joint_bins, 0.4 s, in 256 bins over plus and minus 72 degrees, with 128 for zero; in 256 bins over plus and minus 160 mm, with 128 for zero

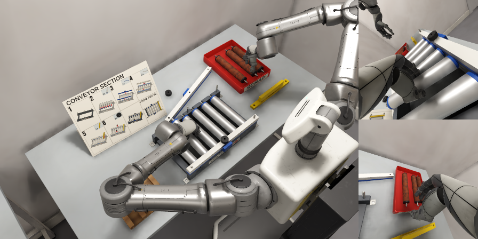R joints 124 77 -122 118 -106 67 -82, 558 -315 212, 0 -1 -100, 84 -54 0, 39, tips 14 23 134, 25 79 136, 7 78 135, -11 79 131. L joints 68 70 -83 135 75 -30 -10, 495 108 72, 14 -12 -98, -2 99 -12, 32, tips 14 -25 134, 24 -73 135, 7 -74 136, -11 -74 131. Torso joints 696. Base. Camera -102 595 1303, 47 -34 -82, -62 -79 -3

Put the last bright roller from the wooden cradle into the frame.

128 128 128 128 128 128 128 97 128 128 128 128 128 128 128 128 128 128 128 128 130 126 127 124 143 128 121 43 128 128 128 128 128 128 128 128 128 128 128 128 128 128 128 128
